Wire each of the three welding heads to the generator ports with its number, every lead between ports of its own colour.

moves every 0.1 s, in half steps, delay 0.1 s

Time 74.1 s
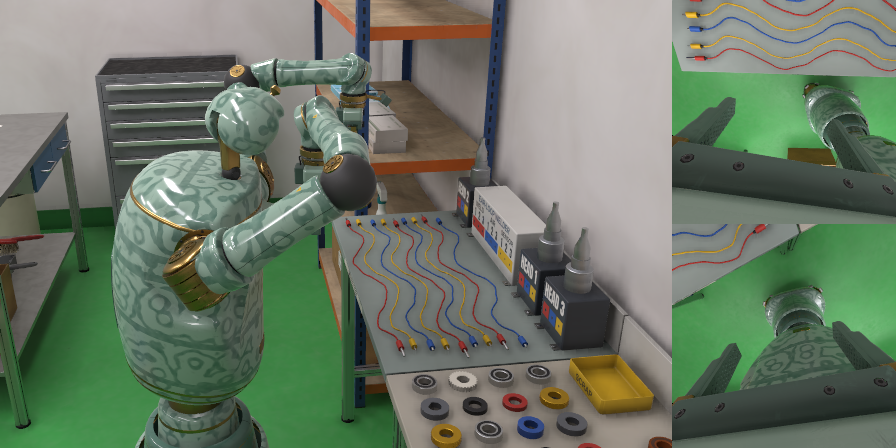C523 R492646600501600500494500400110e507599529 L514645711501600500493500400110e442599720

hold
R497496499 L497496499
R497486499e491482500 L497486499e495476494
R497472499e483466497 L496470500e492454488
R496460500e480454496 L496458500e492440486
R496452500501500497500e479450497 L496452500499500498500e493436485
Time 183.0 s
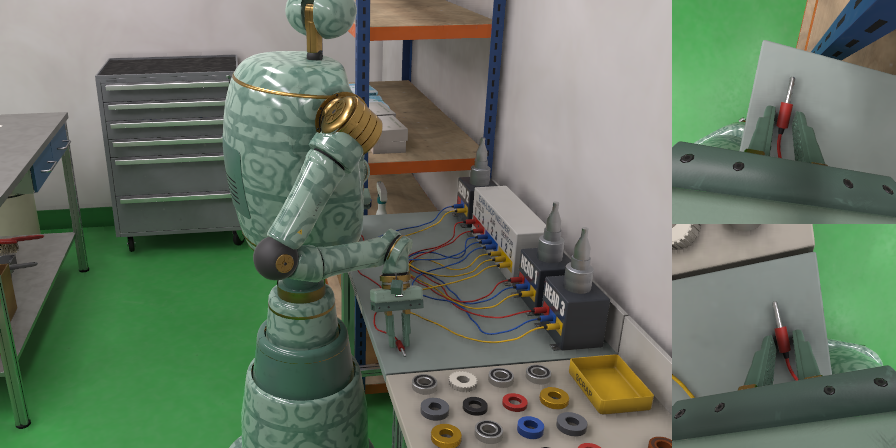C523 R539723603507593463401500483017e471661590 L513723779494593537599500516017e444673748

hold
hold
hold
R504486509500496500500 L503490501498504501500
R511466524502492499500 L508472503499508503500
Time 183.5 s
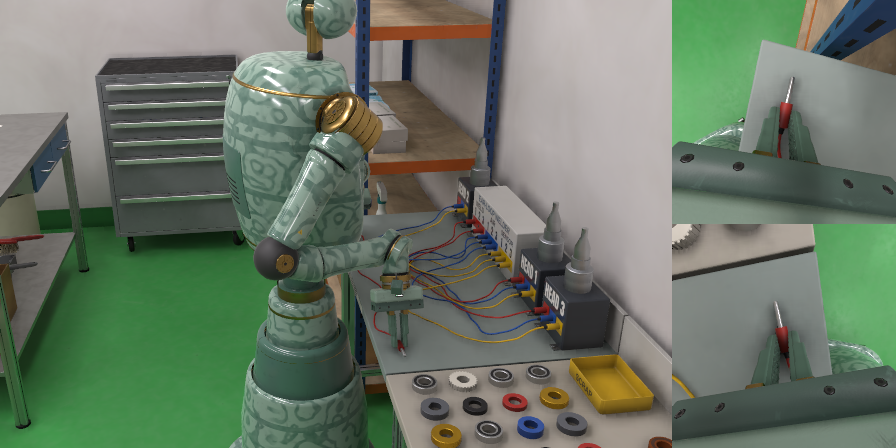C523 R539723603506593463401500483012e471661590 L513723779494593537599500515012e444673748

R529448544501488497500 L525452506500514504500e526510499
R550444561500484496500 L537442509500522504500e541514503
R569456569500480496500e551550563 L547452511499528507500e547512511
R580470573502480495500e568550561 L552466512500530509500
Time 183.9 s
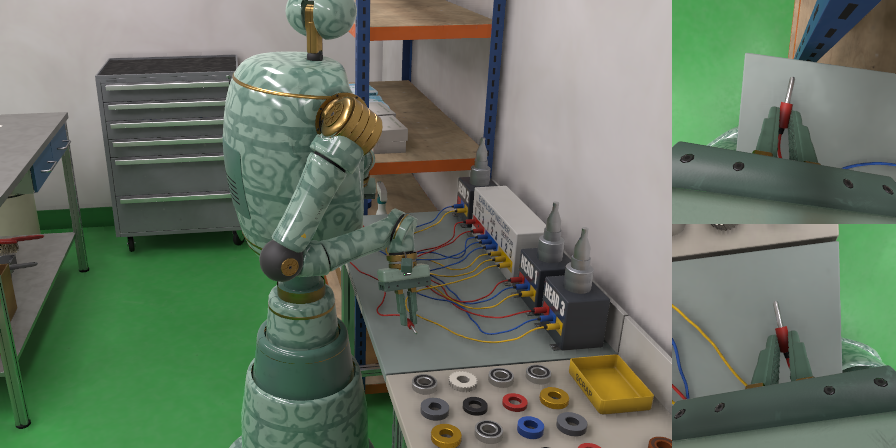C523 R546713613512593465404502473012e474666598 L518713780497593537600503502012e449675748

R584478574502480495500e576544560 L552476512502532508500
R585480575502480495500e578536559 L552478512501532506500
R585478575502478495500e580528556 L552480512501532506500
R582478574504478494500e580522549 L552482512501532506500
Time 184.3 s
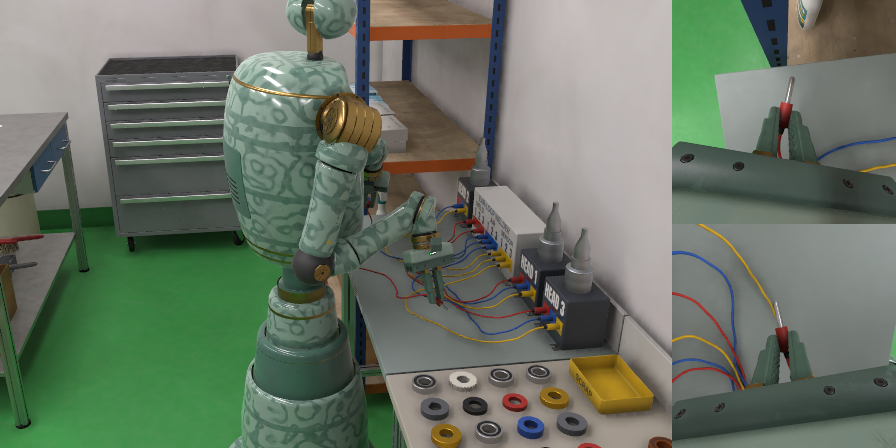C523 R564708630520593469409506459012e489676612 L530707783500592538597509479012e459676753

R580480578504478494500e577516544 L552484512503532507500
R574482585504476494500e575508538 L552484512503534507500
R561484591506472493500e569502530 L550488512503532505500
R551488597506470493500e564500524 L550490512503532505500
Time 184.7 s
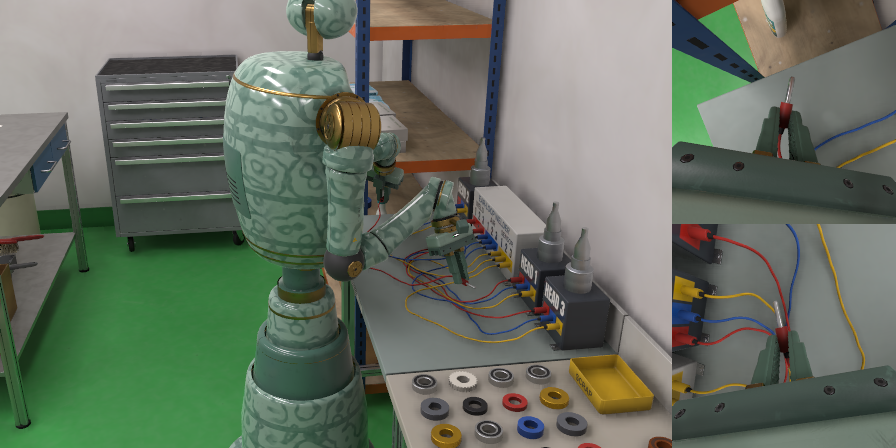C523 R581704647529592475418510443012e507679622 L541704786504592540589515456012e468675760

R539492603506468493500e557498520 L551492510503532505500
R525494607508466494500e551494516 L551494510504532505500
R514498612508464494500e546494514 L552496512504532505500
R503500613508464494500e542492516 L550498512504532505500
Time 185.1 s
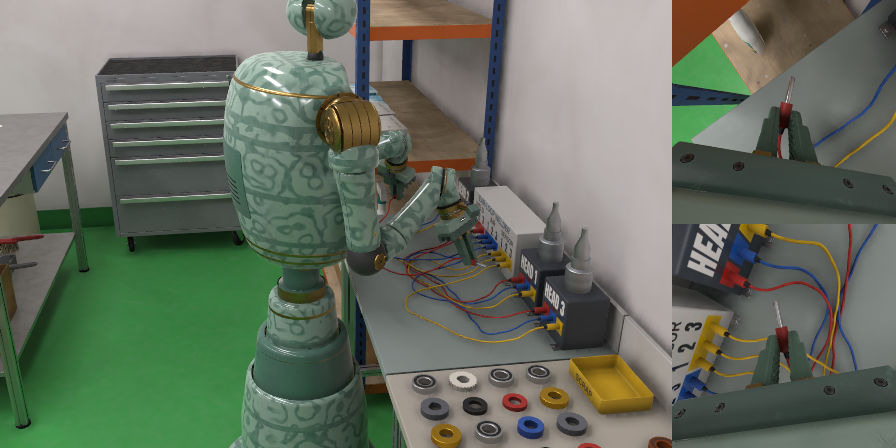C523 R589701670538591487435517426012e519679628 L552703788509591541575521437012e476672769

R497502614511462495500e541492517 L552500512504532505500
R494502613512462497500e543488518 L551498510506532504500
R494504613510462498500e546486523 L551498510506534504500
R494504613510462498500e546482527 L549500511505532502500
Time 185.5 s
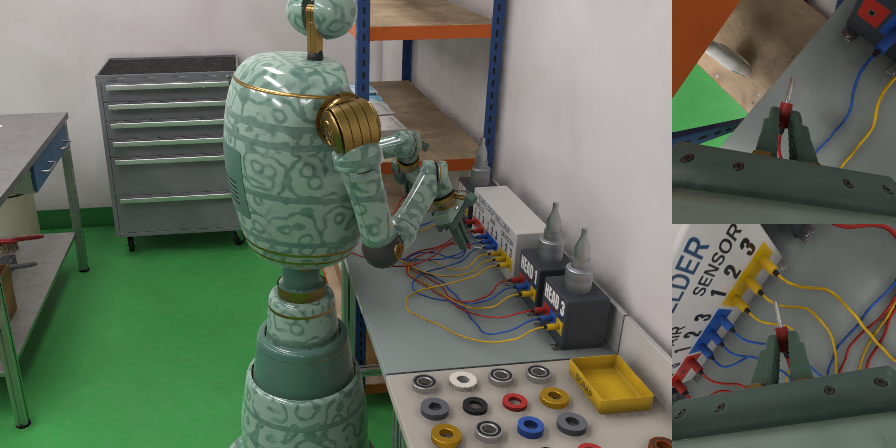C523 R589701695543590503458523412012e529677633 L563703790516589542557527422012e483667775

R495502614512462497500e545478532 L550500512505532502500
R495502614513462499500e545474536 L552498512506532504500
R499504613511464499500e547470540 L551502510506532504500
R503504611512464501500 L551504510507532501500
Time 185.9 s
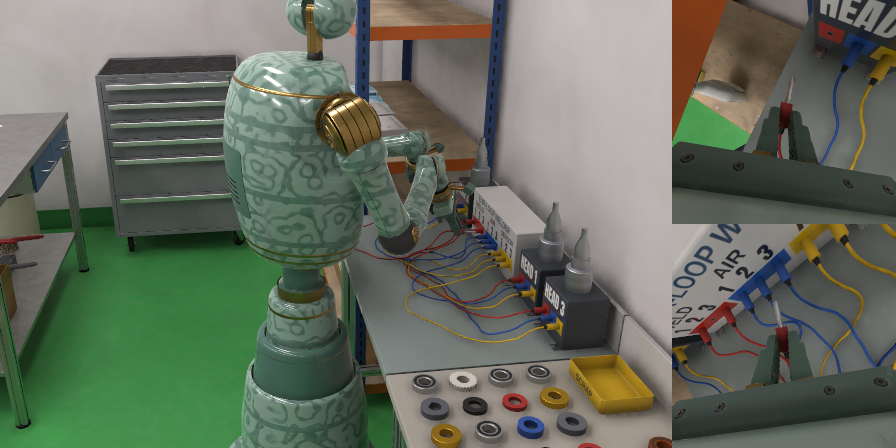C523 R588702719542588521484530406012e539672640 L574703793523588542536532412012e490662780

R511506610512464501500 L547506511506532499500
R517510600512468501500 L542506509504528500500
R520510577509476500500 L534506507504522500500
R517508552507484501500 L523506503503514501500
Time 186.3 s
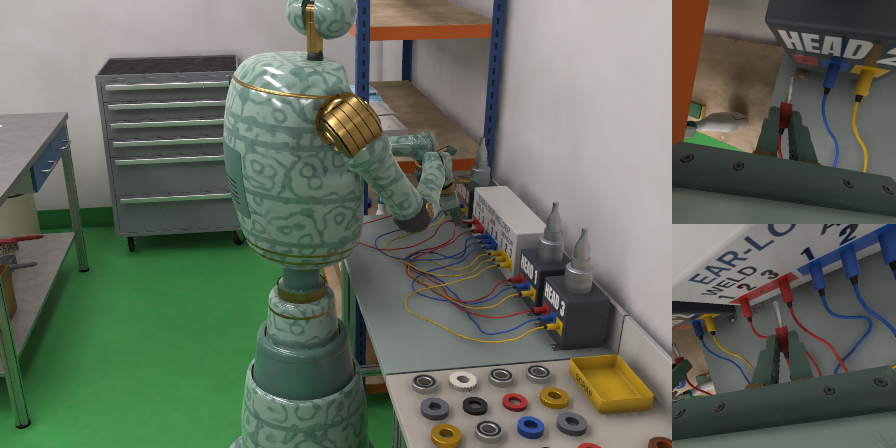C523 R591703741535587535507536407012e548663652 L584705795531586540516536408012e495659782

R508504527505490502500 L512502501502508499500
hold
L497498499
hold
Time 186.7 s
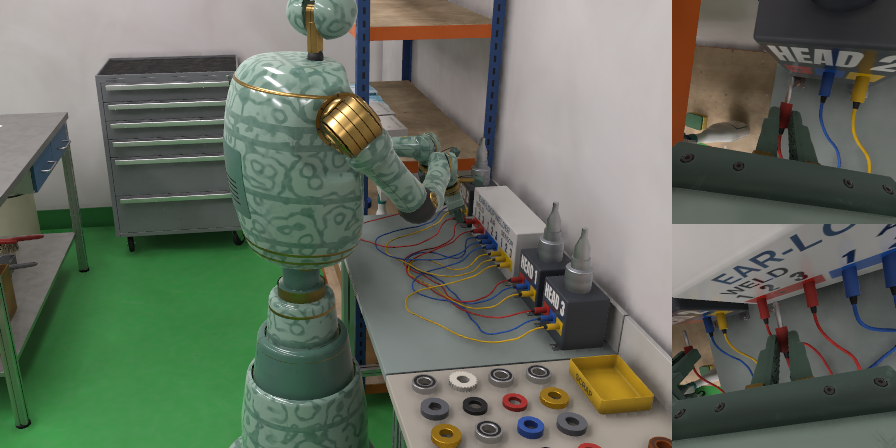C523 R593704746533586540512538408012e551659656 L586705796533586539512538408012e496658783

hold
hold
hold
R498500501
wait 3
R500514500 L502512499
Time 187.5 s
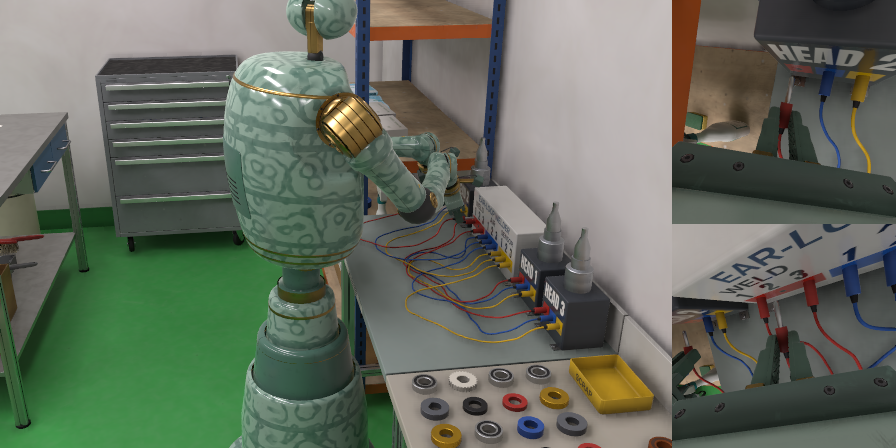C523 R593704747532586540512538408012e551659656 L586705796533586539512537408012e496658783

R503530501499502498500 L504526500501498502500
R506534504 L509530500
R511526504 L513524500
R516514501 L516512501
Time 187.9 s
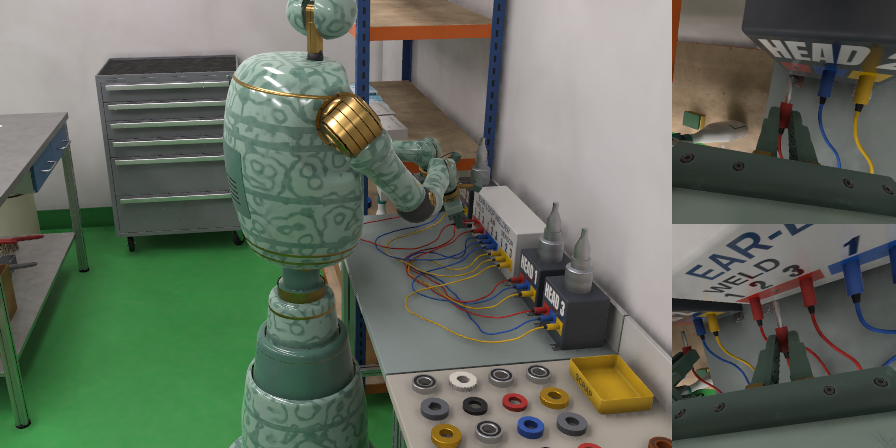C523 R594709747533586539512537408012e550658657 L587710796532586540512538408012e498658781

R521504502 L521502503
R528498503 L528498503
R534498502 L532496503
R537496503 L534496502
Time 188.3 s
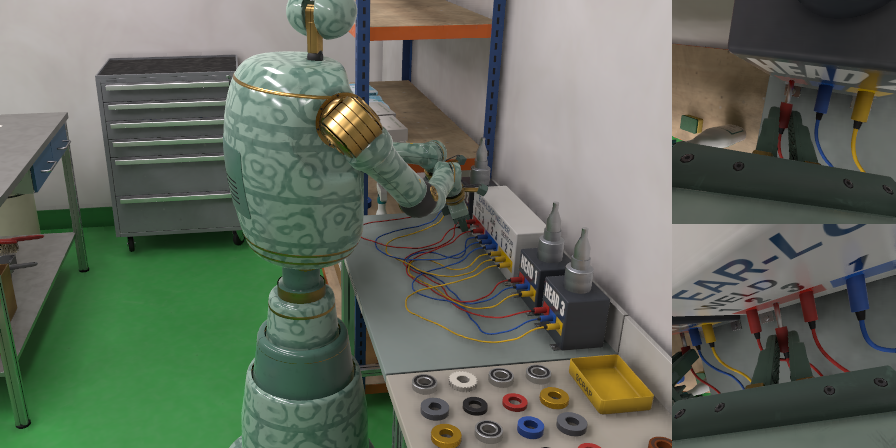C523 R598711748533586539512537408012e552656660 L592712797532586540512538408012e503658779

R537496503 L537496503
R532496503501502497500 L533496505500500496500
R535498504501502493500 L537496505500502491500
R535498504500502491500 L536496506
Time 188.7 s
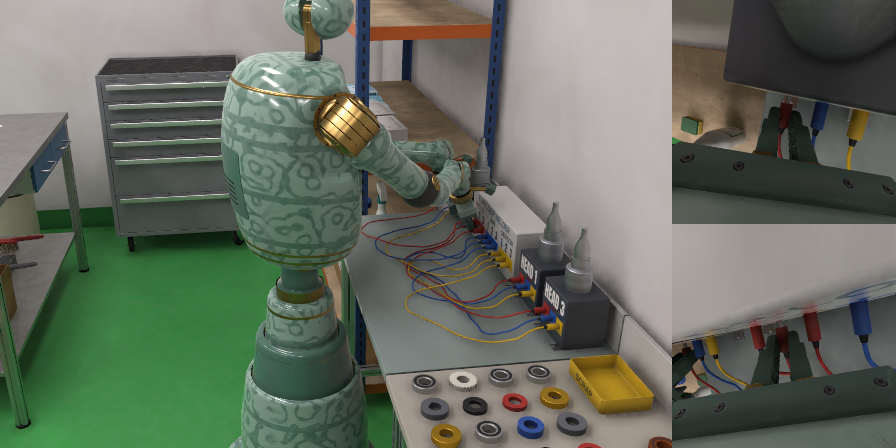C523 R602711748532587539511537408012e554651663 L596712797530587540512538408012e508656776

R532496503501502493500 L530496504501502493500
L528496503
R528496503
hold
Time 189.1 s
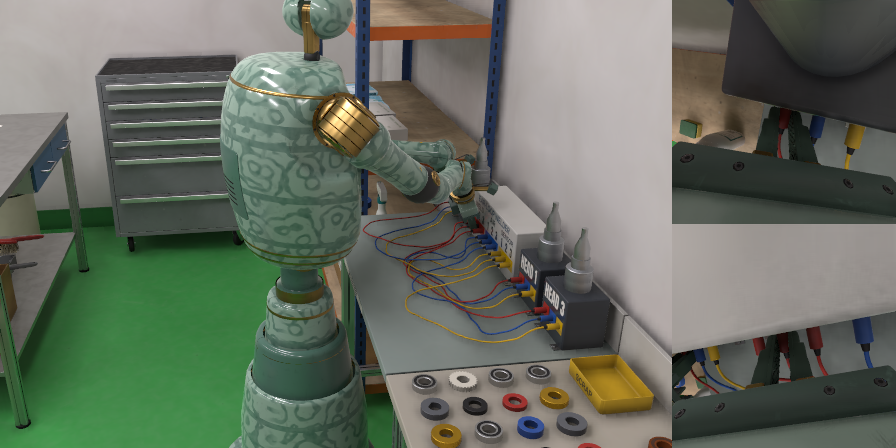C523 R604711749533586538511537408012e554649665 L598712797531586540512538408012e510655776

hold
R514496502502502495500 L513498500
R500496500501502497500 L500500500500500496500
R496496500e501508488 L497500499499500498500
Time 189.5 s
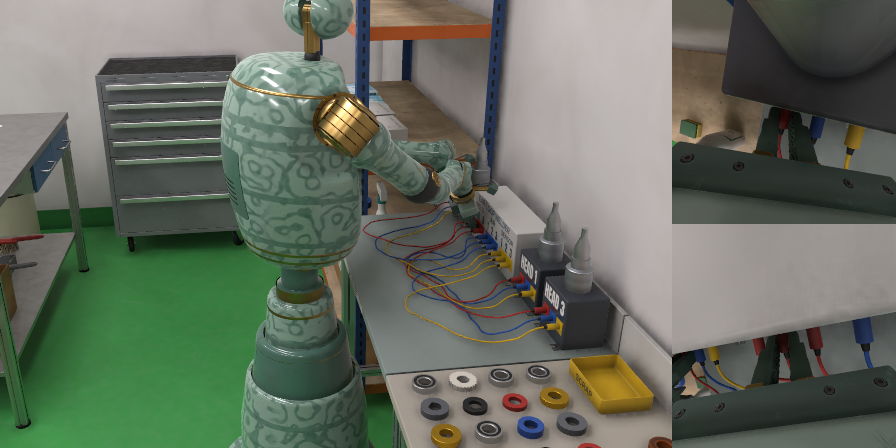C523 R604711749533586538511537408012e554650664 L598712797532586540513538408012e509656776

R496498500502500499500 L497500497
hold
hold
R499498498 L501500497
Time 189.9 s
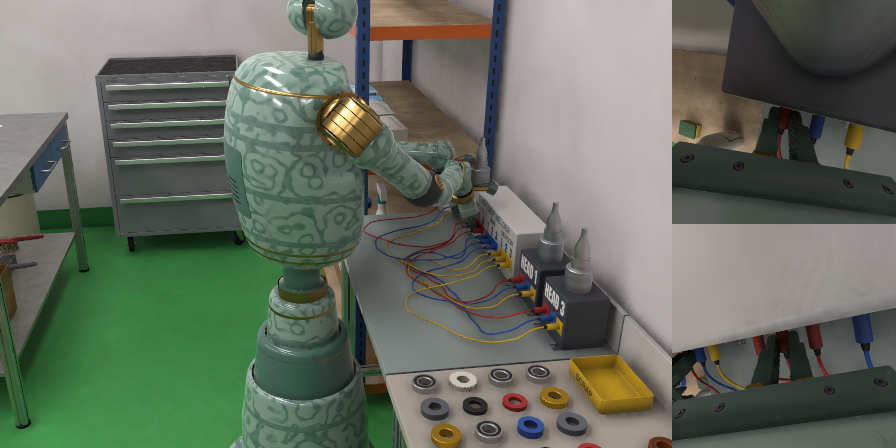C523 R604711749533586539511537408012e555651662 L598712797532586540513538408012e508656777

R499498498500500500510 L501500497500502500510
hold
hold
hold
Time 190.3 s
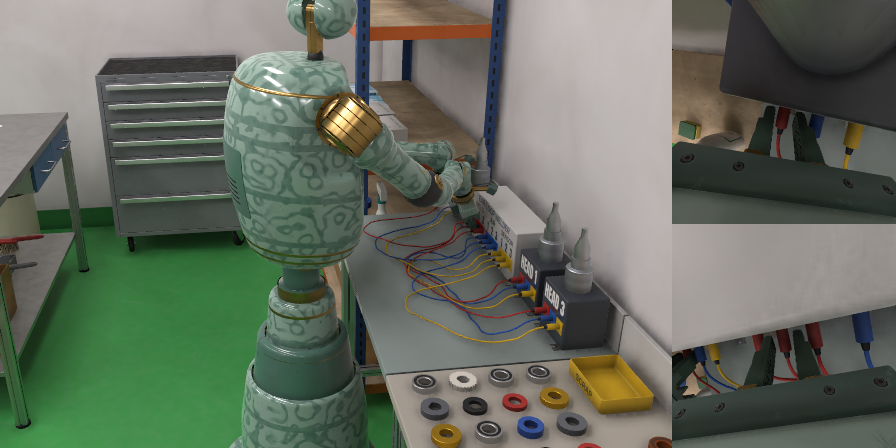C523 R604711749533586539511537408022e555651662 L598712797532586540513538408022e508656777

R499496498 L497496499
R493486494 L493486494
R485472487500500500506 L487472486500500500506
R470458474 L472456473
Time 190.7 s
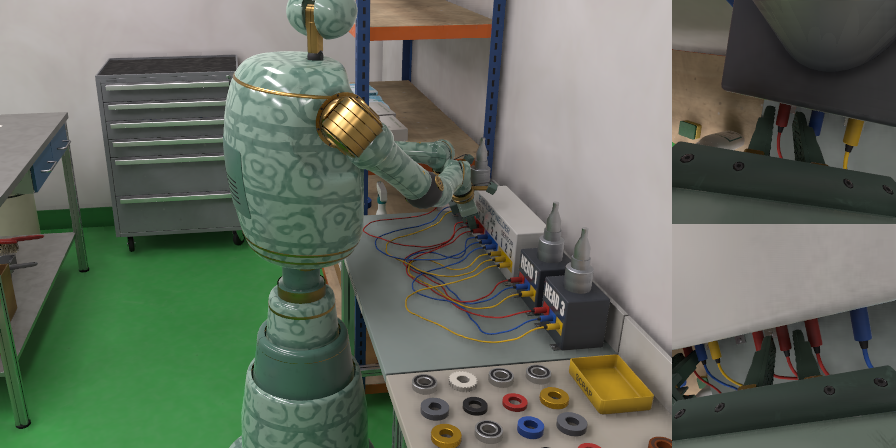C523 R603710748533586539511537408022e555652661 L597711797532586539512537408022e507656777

R456448461497500499511 L458446460498498501509e465510514
R442448450 L445446453497498499500
R437450445496500500509 L439450449496500500509
R437454445 L437452450
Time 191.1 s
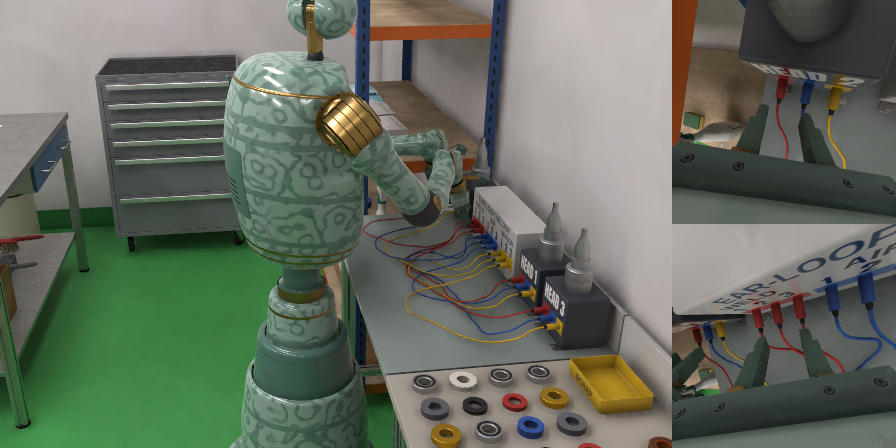C523 R595700740534586538511537408038e552661651 L589700789533586539513537408037e500659780

R440458451496500500503e472530467 L440456451496500502504
R454468462 L454466462
R469480475 L469478477
R485490487 L485490487
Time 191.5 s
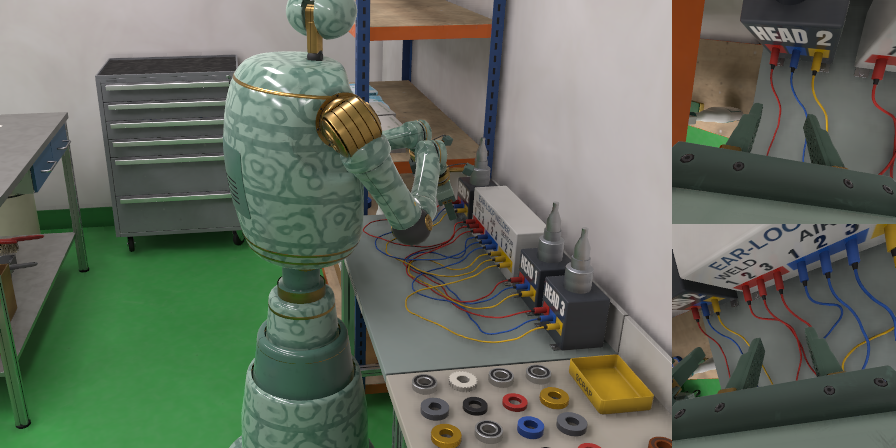C523 R583691730534587536511535407050e546668643 L577691779533587537512534407050e492662779

R496496495498500501500
hold
hold
hold
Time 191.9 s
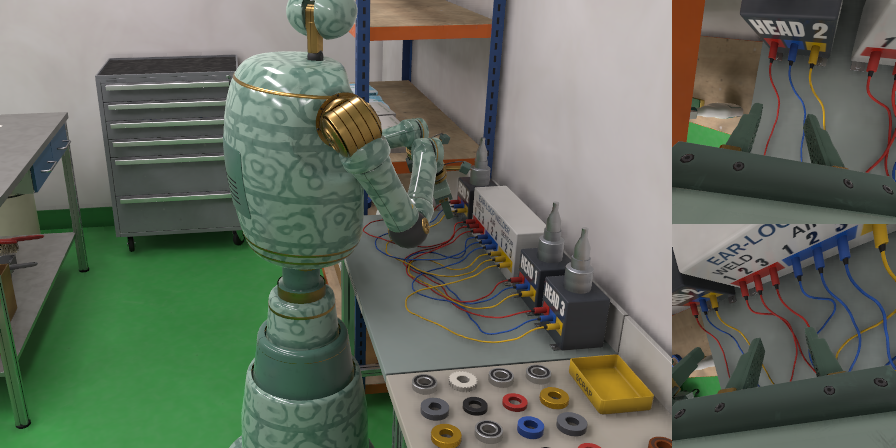C523 R581690728534587536511534407050e545668643 L575690777532587537512534407050e491663778

L500500500499500498500
hold
hold
hold
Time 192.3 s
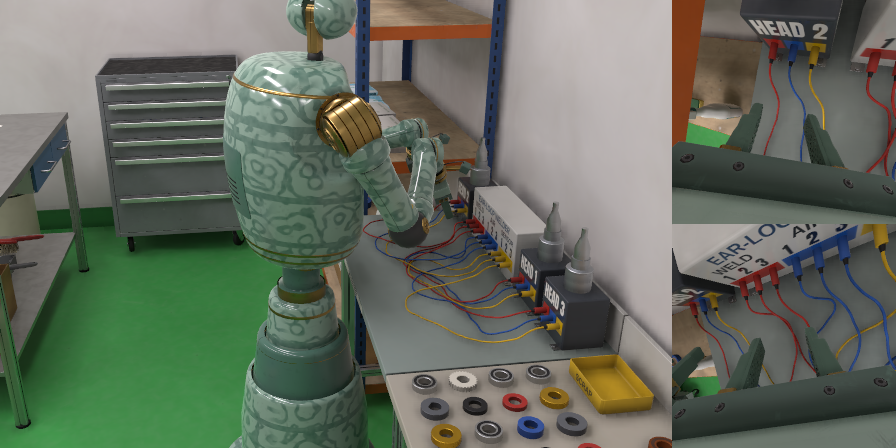C523 R581690728534587536511534407050e545668643 L575690778533587536513534407050e491663779

hold
hold
hold
hold
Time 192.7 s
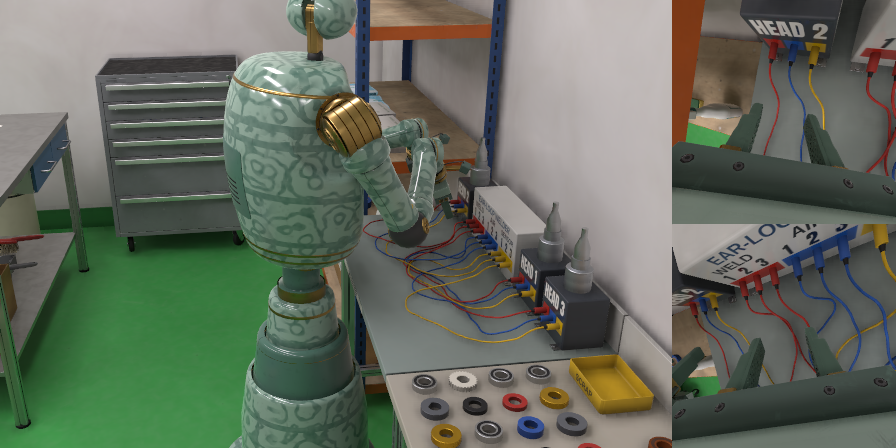C523 R581690728534587536511534407050e545668643 L575690778533587536513534407050e491663779

hold
hold
hold
hold
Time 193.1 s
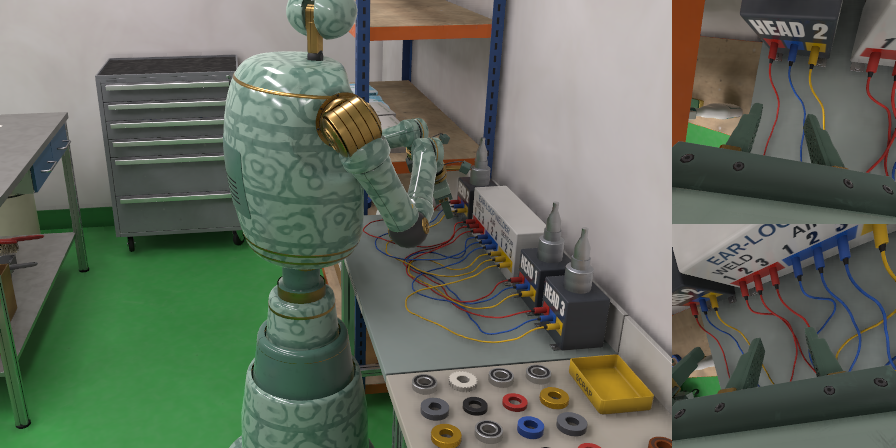C523 R581690728534587536511534407050e545668643 L575690778533587536513534407050e491663779

done
